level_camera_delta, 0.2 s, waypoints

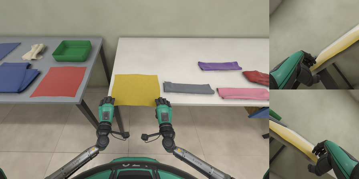R 128 562 317, -1 66 75, 0 -75 66, 40, tips 15 19 124, 21 75 125, 4 74 125, -12 75 122, -28 77 109. L -125 564 326, -1 66 76, 1 76 -66, 40, tips 15 -19 124, 21 -74 125, 4 -74 125, -13 -75 122, -28 -77 109. Base. Head 0 49. Camera 1358, 0 79 61, 100 0 0

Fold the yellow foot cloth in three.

R500502505516500500501t500499501i500499500m499500499r500499500 L500503504516500500501t500500500i500500500m500500500l500501500 B500500500
